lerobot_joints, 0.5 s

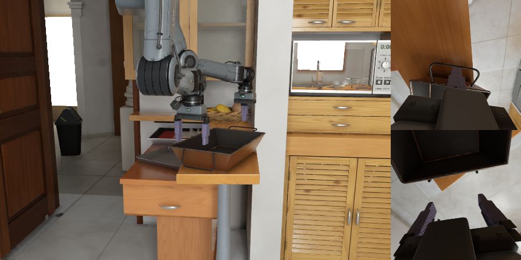R joints -6 15 -67 106 0 -89 15, 151 30 302, 0 1 -100, 80 -60 0, 94. L joints 16 6 25 69 13 -86 15, 472 460 294, 0 -1 -100, 80 -60 0, 0. Torso joints 786. Base. Camera -46 -1221 597, 16 97 -20, 99 -16 0
{"right_j1.pos": -6.3, "right_j2.pos": 15.0, "right_j3.pos": -67.2, "right_j4.pos": 105.8, "right_j5.pos": 0.0, "right_j6.pos": -89.3, "right_j7.pos": 14.6, "right_grip.pos": 100, "left_j1.pos": 15.7, "left_j2.pos": 6.0, "left_j3.pos": 24.8, "left_j4.pos": 68.7, "left_j5.pos": 12.7, "left_j6.pos": -85.6, "left_j7.pos": 15.0, "left_grip.pos": 0, "t1.pos": 786.0, "forward.pos": 0.0, "left.pos": 0.0, "turn_left.pos": 0.0}

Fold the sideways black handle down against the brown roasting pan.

{"right_j1.pos": -6.3, "right_j2.pos": 15.0, "right_j3.pos": -67.2, "right_j4.pos": 105.8, "right_j5.pos": 0.0, "right_j6.pos": -89.3, "right_j7.pos": 14.6, "right_grip.pos": 100, "left_j1.pos": 20.9, "left_j2.pos": 7.4, "left_j3.pos": 26.9, "left_j4.pos": 50.2, "left_j5.pos": 10.4, "left_j6.pos": -71.9, "left_j7.pos": 15.4, "left_grip.pos": 1, "t1.pos": 786.0, "forward.pos": 0.0, "left.pos": -0.1, "turn_left.pos": 0.0}
